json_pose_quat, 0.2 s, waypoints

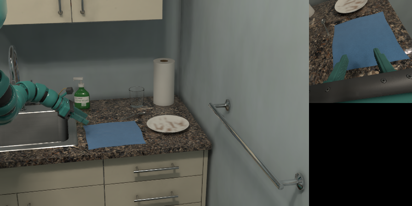R 653 -507 87, 2 -80 -59, -100 -2 -1, 60. Camera -1211 -445 885, 91 -18 -37, -20 -98 0
{"arm": {"position": [0.653, -0.507, 0.087], "rotation": [0.311, 0.634, -0.628, 0.326], "gripper": 0.060}}

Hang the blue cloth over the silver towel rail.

{"arm": {"position": [0.652, -0.507, 0.086], "rotation": [0.315, 0.634, -0.625, 0.329]}}
